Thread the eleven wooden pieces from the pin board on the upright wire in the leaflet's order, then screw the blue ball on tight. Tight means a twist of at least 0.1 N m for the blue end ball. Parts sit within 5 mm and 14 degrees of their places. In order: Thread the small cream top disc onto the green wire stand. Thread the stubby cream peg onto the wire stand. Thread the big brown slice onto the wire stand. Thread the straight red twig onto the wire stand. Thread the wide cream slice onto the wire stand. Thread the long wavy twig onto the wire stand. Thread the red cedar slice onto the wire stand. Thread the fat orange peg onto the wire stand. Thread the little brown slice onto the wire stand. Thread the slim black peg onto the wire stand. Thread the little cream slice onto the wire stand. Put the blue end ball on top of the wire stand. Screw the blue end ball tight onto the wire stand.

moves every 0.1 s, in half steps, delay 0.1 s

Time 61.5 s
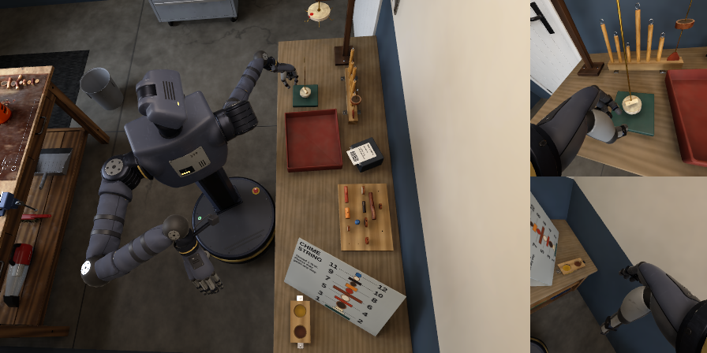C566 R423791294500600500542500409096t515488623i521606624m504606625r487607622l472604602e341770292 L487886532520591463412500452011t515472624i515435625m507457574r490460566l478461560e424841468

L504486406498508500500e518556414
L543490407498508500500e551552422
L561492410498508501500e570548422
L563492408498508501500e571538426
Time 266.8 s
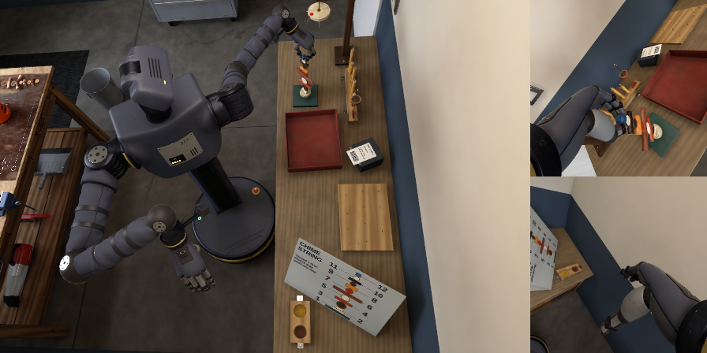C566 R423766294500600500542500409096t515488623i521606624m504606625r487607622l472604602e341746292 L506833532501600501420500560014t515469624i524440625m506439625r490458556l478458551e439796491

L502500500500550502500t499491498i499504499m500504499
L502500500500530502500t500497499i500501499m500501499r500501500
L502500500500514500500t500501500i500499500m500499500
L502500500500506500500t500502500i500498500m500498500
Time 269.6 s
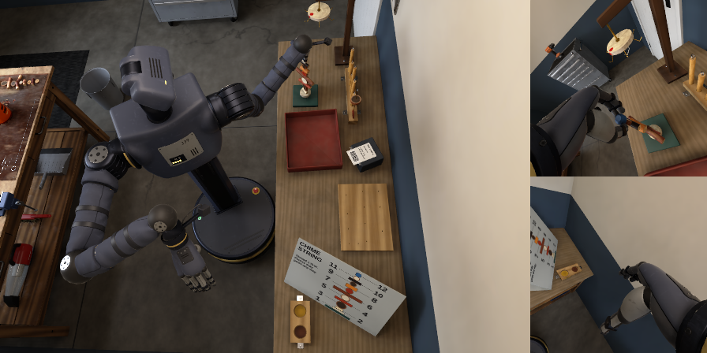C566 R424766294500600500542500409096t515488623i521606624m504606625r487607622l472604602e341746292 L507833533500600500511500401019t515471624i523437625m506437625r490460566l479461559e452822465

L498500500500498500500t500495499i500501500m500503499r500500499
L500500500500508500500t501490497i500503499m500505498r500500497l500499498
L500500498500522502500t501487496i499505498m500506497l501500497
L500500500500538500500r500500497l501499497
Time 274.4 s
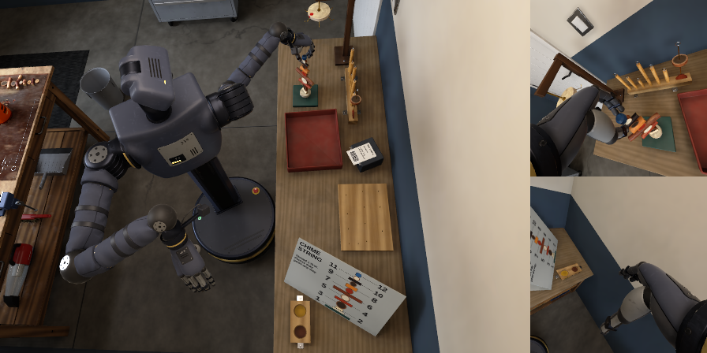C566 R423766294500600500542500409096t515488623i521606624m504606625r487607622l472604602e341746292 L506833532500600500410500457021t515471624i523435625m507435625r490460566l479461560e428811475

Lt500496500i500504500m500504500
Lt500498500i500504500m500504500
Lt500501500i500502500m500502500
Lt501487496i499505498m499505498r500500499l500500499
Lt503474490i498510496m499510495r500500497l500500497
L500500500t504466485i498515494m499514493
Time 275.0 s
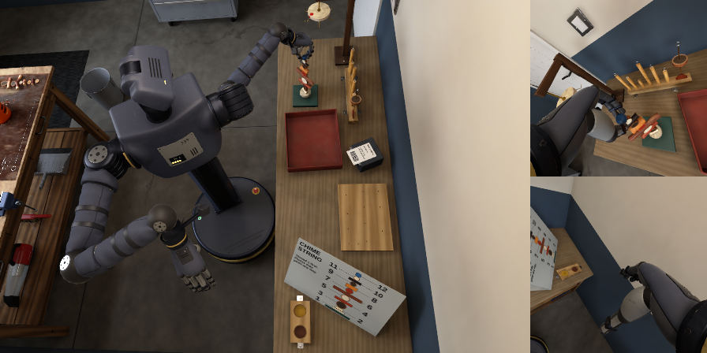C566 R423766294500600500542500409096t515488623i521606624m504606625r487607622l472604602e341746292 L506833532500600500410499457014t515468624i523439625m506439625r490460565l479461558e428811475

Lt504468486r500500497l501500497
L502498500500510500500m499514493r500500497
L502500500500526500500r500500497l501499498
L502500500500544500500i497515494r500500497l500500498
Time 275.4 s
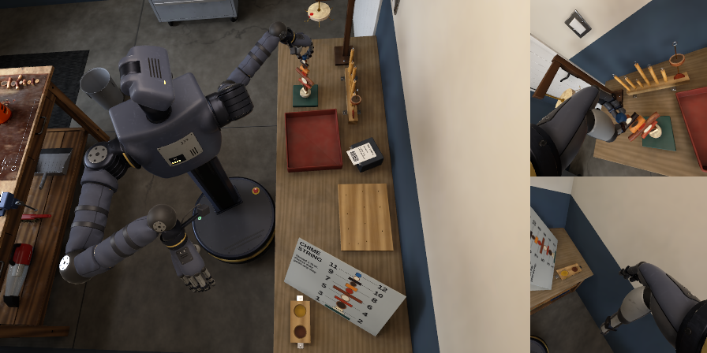C566 R423766294500600500542500409096t515488623i521606624m504606625r487607622l472604602e341746292 L506833532499600500406499465012t515467624i524439625m505440624r491460561l479461555e427810477

L502498500500562500500
L502500500500572500500m501512494r500499497l500500498e518468535
L502500500500574498500
L502498499500566498500e536474531
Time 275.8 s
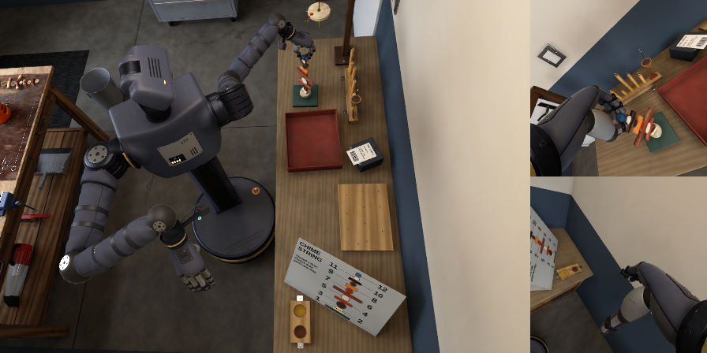C566 R423766294500600500542500409096t515488623i521606624m504606625r487607622l472604602e341746292 L506833533500600500401500516012t516467624i524439625m505440624r491459558l479460553e430803484

L502498499500552500500m500512495r499499499l500499499e542488520
L500498498500534500500
L501498496
Lt500469486r500499499l500499499
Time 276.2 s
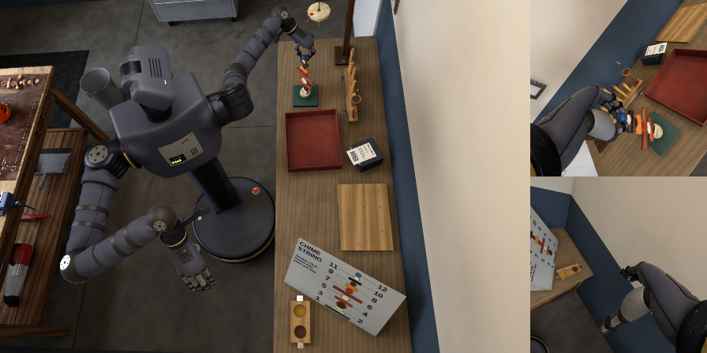C566 R424766294500600500542500409096t515488623i521606624m504606625r487607622l472604602e341746292 L506833533500600500409500541012t518467624i524439625m505441624r490458557l479459552e436801488

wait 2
Lt499484494i498508497m500506497
Lt501500500i500500501m500501500
Lt500501500i500499500m500499500l500500501
L500500498t500502500i500497500m500497500
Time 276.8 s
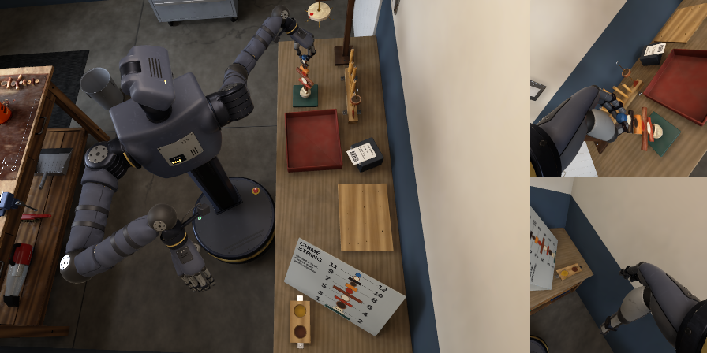C566 R423766294500600500542500409096t515488623i521606624m504606625r487607622l472604602e341746292 L506833533500600500409500542015t518469624i524438625m505440625r490458556l478459551e436801488

Lt500502500i500496500m500496500
Lt499505500i500495500m500494500r500501502l501501502
Lt498505500m501495501r500503503l501502503
Lt498503500r500501506l500500503
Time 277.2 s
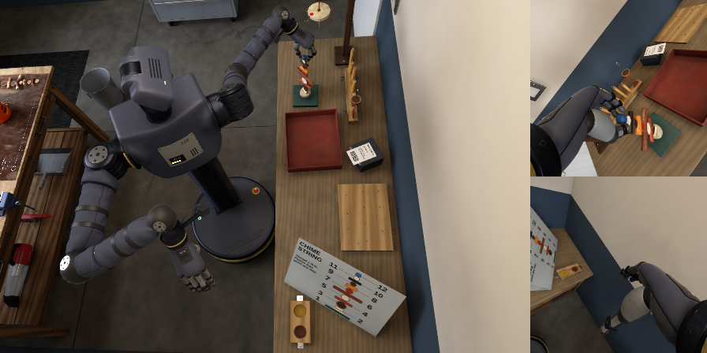C566 R423766294500600500542500409096t515488623i521606624m504606625r487607622l472604602e341746292 L506833532500600500409500541024t517473624i524434625m505434625r490459557l478459553e436801487

Lm501498500r500501504l500500503
Ll500500503
L498500500500492500500i499499500m500499500r500500502
L500500500500476500500t500499500r500500502l500500502
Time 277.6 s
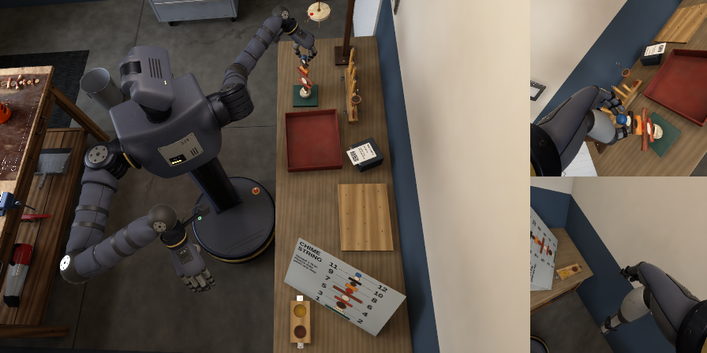C566 R423766294500600500542500409096t515488623i521606624m504606625r487607622l472604602e341746292 L506833532500600500409500541028t515475624i524432625m506432625r490460562l478460557e436801487

L500500500500456500500r500500502
L498500500500438500500r500500502
L498498500500428500500r500500502e479540458
L500498498500426500500l501501501
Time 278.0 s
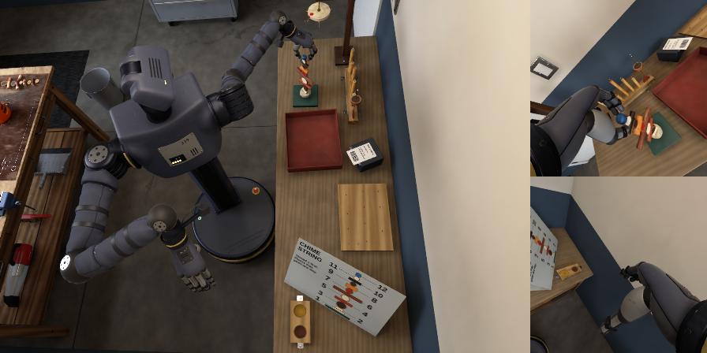C566 R423766294500600500542500409096t515488623i521606624m504606625r487607622l472604602e341746292 L506833533500600500400500504028t516475624i523432625m506431625r490460565l478460558e431808480

L502500499500434500500
L500502500500450500500
L500502500500468500500
L500500500500486500500
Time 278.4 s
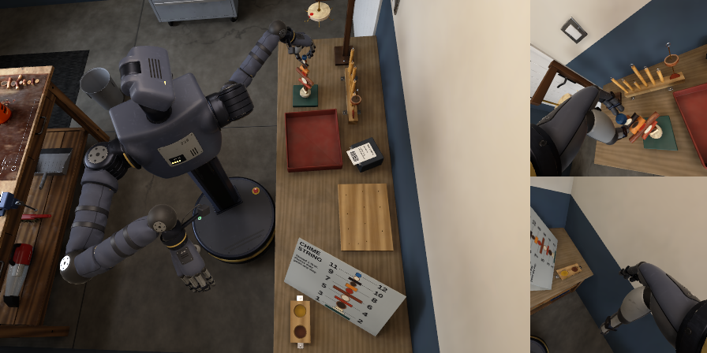C566 R424766293500600500542500409096t515488623i521606624m504606625r487607622l472604602e341746292 L506833532500600500408500460028t516475624i523432625m506431625r490460566l479461559e430813474

L500500500
hold
hold
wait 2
Lt499496500i500503500m500504500
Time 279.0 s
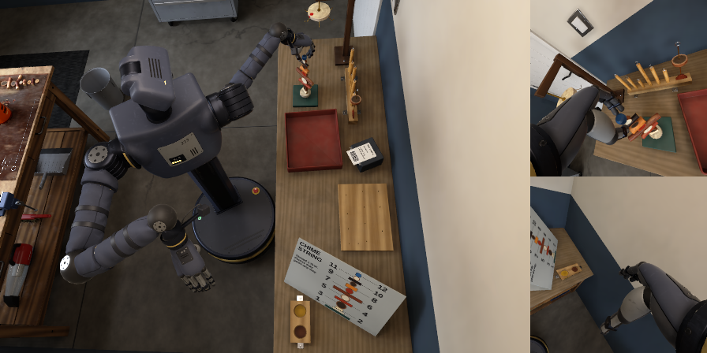C566 R423766294500600500542500409096t515488623i521606624m504606625r487607622l472604602e341746292 L506833532500600500410500457028t516475624i523432625m506431625r490460566l479461559e430813474

Lt499495500i500504500m500505500
Lt500495500m500505500
Lt500496500i500504500m500505500
Lt500501500i500504500m500505500
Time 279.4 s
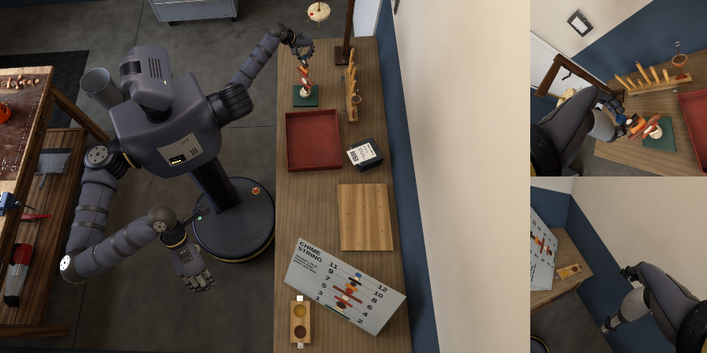C566 R423766294500600500542500409096t515488623i521606624m504606625r487607622l472604602e341746292 L506833532500600500410500457018t515470625i523436625m506437625r490460566l479461559e430813474

Li500504500m500501500
Li500504500
Lt501492498i500502499m500504498
Lt502482495i499505498m500508497r500500498l500500498
Lt502478493i499508497m500511496r500500497
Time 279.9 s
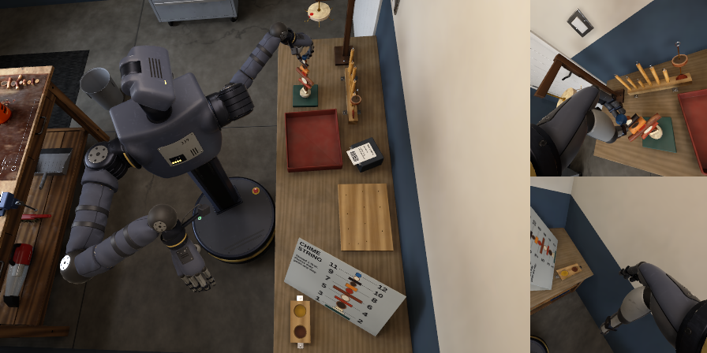C566 R424766294500600500542500409096t515488623i521606624m504606625r487607622l472604602e341746292 L506833532500600500410500457016t515470624i524439625m506439625r490460566l479461559e430813474

L500498500500502500500t502476492i498511496m499512495r500500497l501500497
L500498500500516500500t502478492r500500497
L500500500500534500500r500500497l501499498e503486515
L500500500500554500500t501478492r500500497l500500498
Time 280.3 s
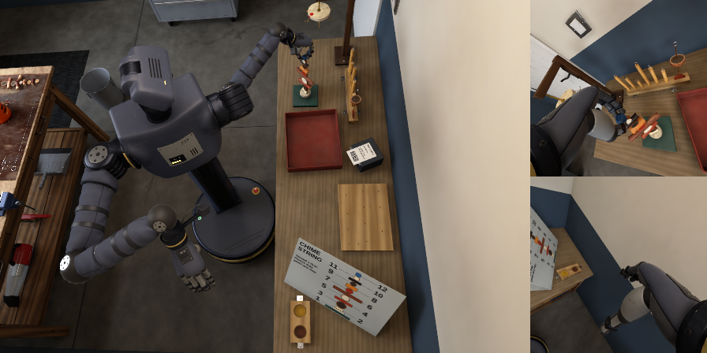C566 R423766294500600500542500409096t515488623i521606624m504606625r487607622l472604602e341746292 L506833532500600500406500465013t516468624i523439625m505440625r490460562l479461556e430812476

L500500500500568500500t500477491r500500497l500500498
L502500500500574500500
L500498498500572500500t498478492m501510495r500499498l500499498e528464539
L500498498500560500500t495479492
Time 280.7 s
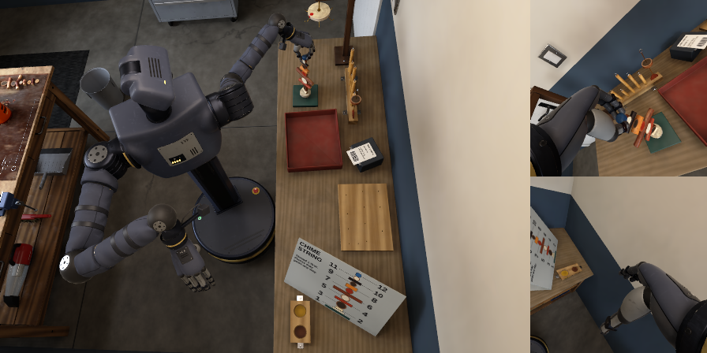C566 R423766294500600500542500409096t515488623i521606624m504606625r487607622l472604602e341746292 L506833533500600500401500516012t520467624i523439625m505442625r491461559l479460553e433804484

L500498498500544500500t495476490i498513495m501510495r500499498l500499498
L499498496500522500500t495472488i498515494m500511494r499499499
L499498496500506500500t494475490i499513495m500510495r499499499l500499499
Lt494472488i498514495m499512494r500499499
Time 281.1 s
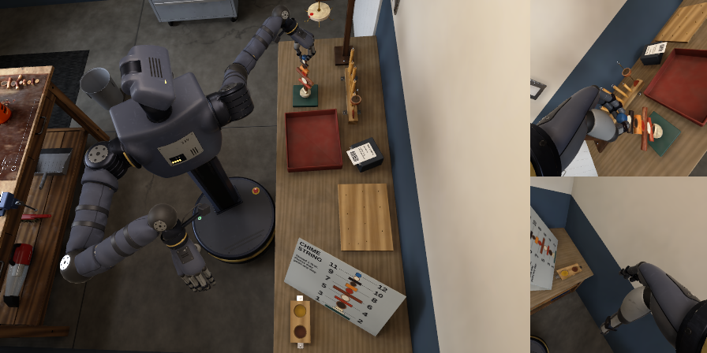C566 R424766294500600500542500409096t515488623i521606624m504606625r487607622l472604602e341746292 L506833533500600500409500541012t519467624i523439625m506441625r490459557l478459551e436800488

Lt495469486i498515494m499513493r500498499
L500498498
Lt495470486
L500498498m501514493
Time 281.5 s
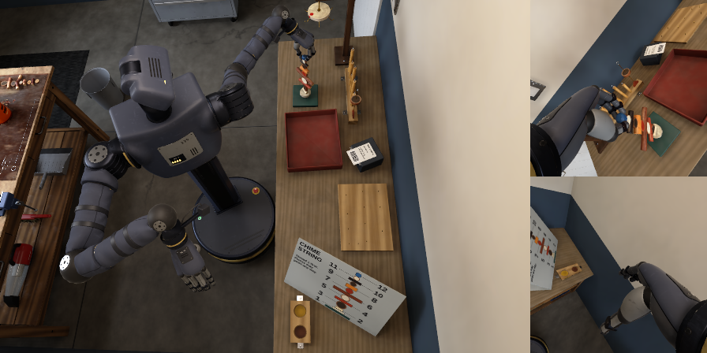C566 R423766294500600500542500409096t515488623i521606624m504606625r487607622l472604602e341746292 L506833533500600500409500541012t518467624i525440625m505441625r490457556l478458551e436800488

hold
L500500500
hold
hold
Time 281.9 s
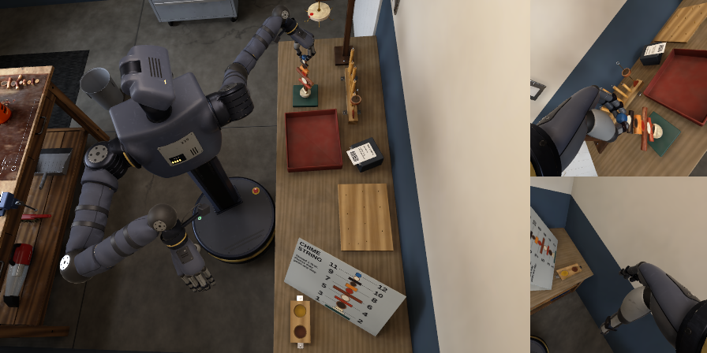C566 R423766294500600500542500409096t515488623i521606624m504606625r487607622l472604602e341746292 L506833533500600500409500541012t518467624i525440624m507441625r490457556l478458551e436800488

Lt495470486i496513495m498514493
Lt497471487
Lt497486495i499506498m500507497
Lt501500500i501500500m501500500
Lt501502500i501499500m501499500
Lt500502500i500497500m501497500
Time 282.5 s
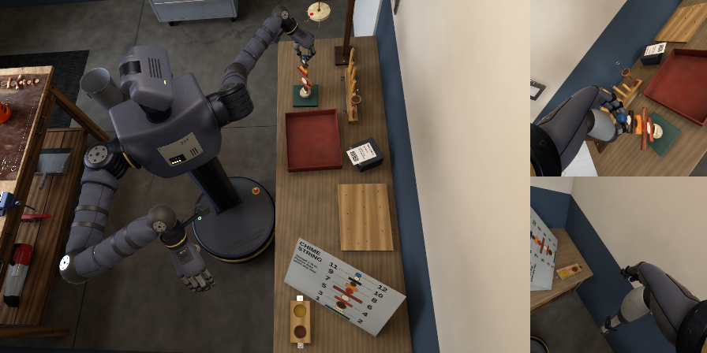C566 R423766294500600500542500409096t515488623i521606624m504606625r487607622l472604602e341746292 L506833533500600500409500541015t518469624i525439625m507440625r490457556l478458551e436800488

Lt499503500i500496500m501496500
Lt499505500i500494500m500493500r500501502l500501502
Lt498504500i499496500r500501504l500501503
Lr500503505l501503504
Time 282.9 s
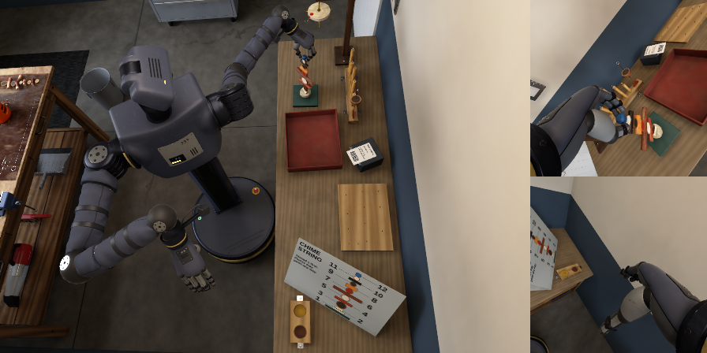C566 R423766294500600500542500409096t515488623i521606624m504606625r487607622l472604602e341746292 L506833533500600500409500541025t517474624i525433625m507433625r490458557l478459552e436800488

Lt498501500i499499501r500501506l501501505
Lt499500500m499500500l500500503
L500498498500490500500r500499503l500500503
L500498498500474500500r500500502
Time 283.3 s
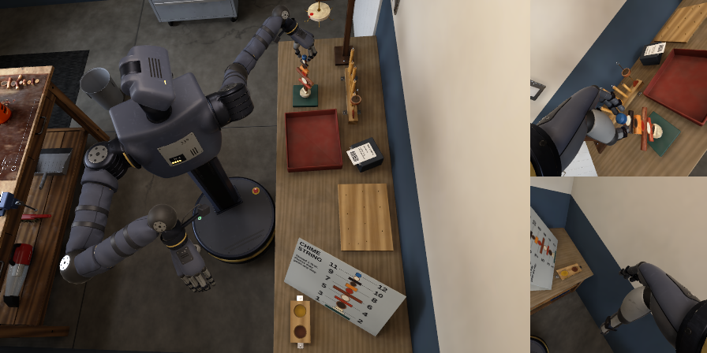C566 R423766294500600500542500409096t515488623i521606624m504606625r487607622l472604602e341746292 L506833533500600500408500540028t515475624i524432626m506431625r490459564l478460557e436801487

L500500498500454500500
L498500500500438500500l500500501
L498498500500428500500r500500501e477538460
L500498500500426500500
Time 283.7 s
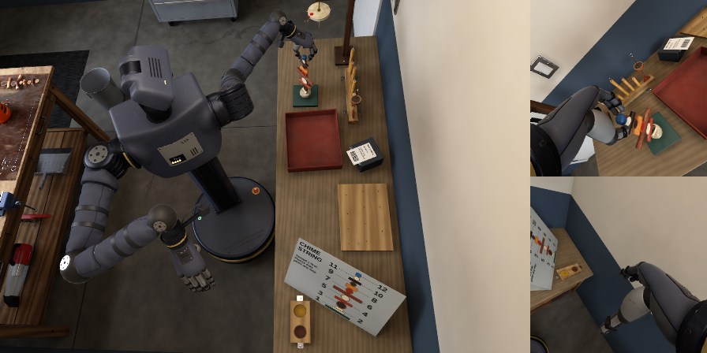C566 R423766294500600500542500409096t515488623i521606624m504606625r487607622l472604602e341746292 L506833532499600500400499503028t515475624i524432626m506431625r490460565l478461559e430807480

L502500499500436500500
L500502498500450500500
L500500500500470500500
L500500502500488500500
